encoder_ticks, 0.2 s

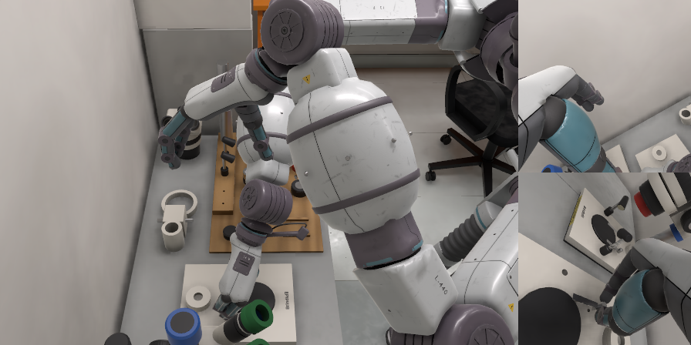R joints 112 5 -114 91 -129 36 -147, 685 279 912, 32 -7 -94, 28 96 3, 0, tips 21 48 153, 24 76 154, 9 55 82. L joints 101 51 -41 112 67 -108 45, 675 268 1347, 0 0 -100, -100 0 0, 119, tips 22 14 152, 30 -130 154, 6 -130 154. Torso joints 498. Base. Camera 618 868 1893, 0 -71 -70, -100 1 0
3327,2108,747,3087,575,2455,371,0,21,48,153,24,76,154,9,55,82,3195,2623,1580,3320,2807,821,2560,119,22,14,152,30,-130,154,6,-130,154,498,0,0,2048

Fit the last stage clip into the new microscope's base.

3303,2129,766,3094,538,2444,405,0,21,51,152,24,74,153,9,55,82,3195,2623,1580,3320,2807,821,2560,119,22,14,152,30,-130,154,6,-130,154,498,0,0,2048
